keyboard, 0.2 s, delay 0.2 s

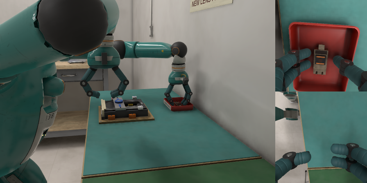R -94 180 614, 0 100 -1, 98 0 18, 30, tips 0 -24 130, 12 23 131, -12 23 131. L 185 302 947, 4 100 2, -98 5 -19, 38, tips 0 30 146, 12 -25 146, -12 -25 147. Base. Camera 324, 0 26 97, 100 0 0

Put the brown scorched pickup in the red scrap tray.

R> x1 L> a1 r24 x2 thumb 0 -5 -1
